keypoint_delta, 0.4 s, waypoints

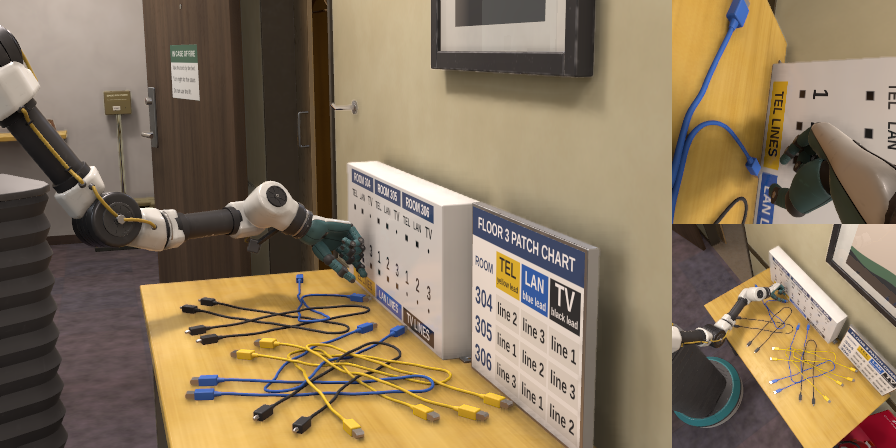R 28 442 1751, 61 70 -37, 51 0 86, 17, tips 15 25 124, 15 69 125, 6 44 74, -10 40 66, -21 39 59. Base. Camera 496, 0 19 98, 100 2 0

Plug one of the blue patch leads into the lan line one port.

R500541500501501502500501502t500500500i500500500m500500500r500500500l500500500 B500500500
